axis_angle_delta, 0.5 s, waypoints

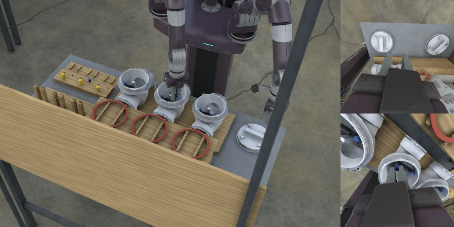R 360 14 186, 0 -1 -100, 71 -70 0, 11. L 408 434 282, 0 0 -100, 99 -17 0, 30. Base. Camera 1574 491 1559, -61 -25 -76, -41 91 3

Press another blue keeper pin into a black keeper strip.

right position: 0.0 0.0 -2.1; gripper: 0.0
left position: 0.0 0.0 0.0
base: 0.0 0.0 0.0
